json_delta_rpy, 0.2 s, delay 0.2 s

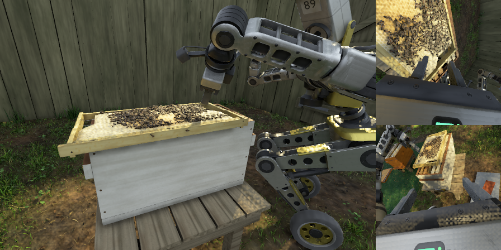R 361 -27 480, 29 82 -49, 90 -41 -16, 110. L 413 468 364, 32 -61 -73, 2 -76 65, 47. Camera 278 977 466, 33 -87 -37, -93 -37 4

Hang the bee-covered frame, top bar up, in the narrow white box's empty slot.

{"left": {"position": {"x": -1.7, "y": 15.5, "z": 3.3}, "rotation": {"roll": -5.7, "pitch": -2.5, "yaw": 5.8}, "grip": 0.46}}
